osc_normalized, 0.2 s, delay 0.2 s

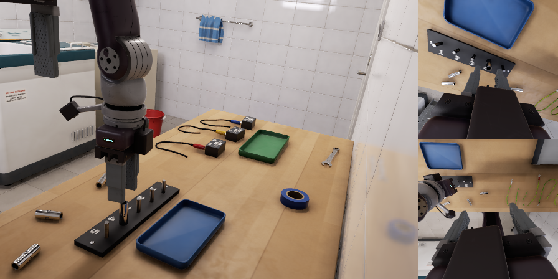R 410 -51 1148, 0 0 -100, 0 -100 0, 94. L 464 108 932, 0 1 -100, 0 -100 -1, 36. Camera 702 -361 1232, -19 92 -35, 97 24 11

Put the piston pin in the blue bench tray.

[0.000, 0.000, 0.000, 0.000, 0.000, 0.000, -1.00, 0.005, 0.001, -0.100, 0.000, 0.000, 0.000, 0.23]
